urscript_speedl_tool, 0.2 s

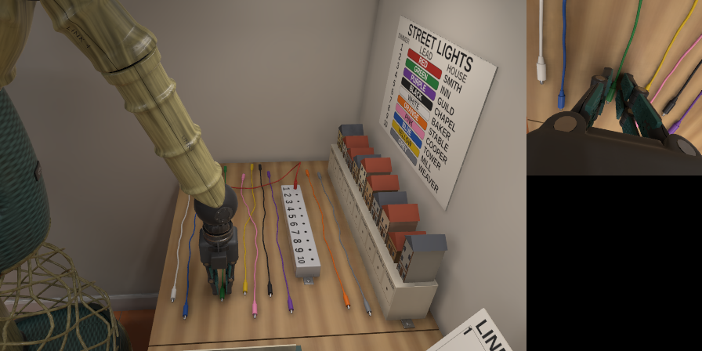R -88 691 592, 0 100 1, 100 0 10, 17. Base. Camera 718, 1 55 83, 100 -1 0

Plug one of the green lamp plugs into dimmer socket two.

speedl(in_tool([-0.003, -0.001, 0.029, 0.00, 0.00, 0.00]), a=5)
rq_move(215)
set_base([0.000, 0.000, 0.00])
